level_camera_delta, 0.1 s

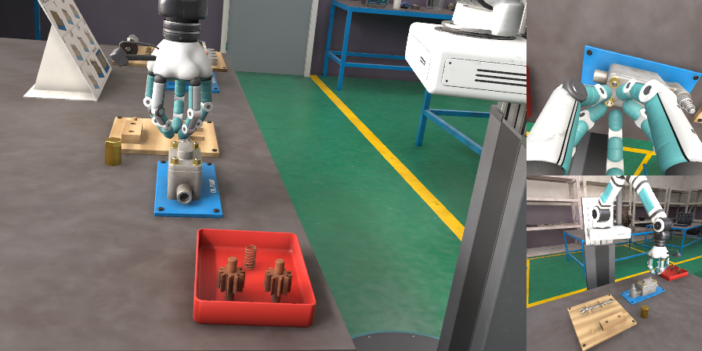R -119 305 1012, 0 100 0, 55 0 84, 21, tips 0 -19 146, 18 -6 146, 11 14 146, -11 15 146, -18 -5 146. Camera 441, 3 35 94, 100 -9 0

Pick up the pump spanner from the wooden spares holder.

R499500500500500500508t500493503i510497504m504506503r496506503l490496504
